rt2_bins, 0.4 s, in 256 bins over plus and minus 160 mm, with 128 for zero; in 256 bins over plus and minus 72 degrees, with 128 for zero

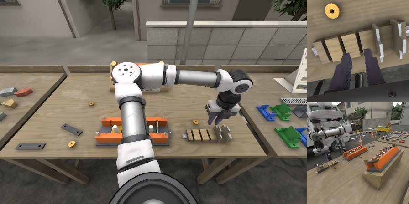R 579 -278 112, -1 1 -100, 0 -100 -1, 22. Base. Head 0 45. Camera 251 0 572, 71 0 -71, 0 -100 0

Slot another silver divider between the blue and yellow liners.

0 127 99 128 128 128 128 205 128 128 128 128 128
